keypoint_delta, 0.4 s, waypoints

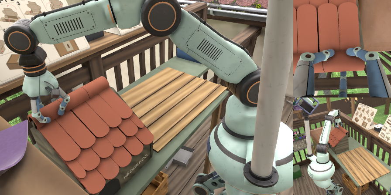R -326 431 552, -3 100 -1, -95 -3 -31, 53, tips 0 -31 144, 25 7 143, -38 27 146. Base. Camera 728, -3 57 82, 100 4 0

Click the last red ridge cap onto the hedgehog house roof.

R498494501488499493518501503t500511497i486500496m527480492 B500500500
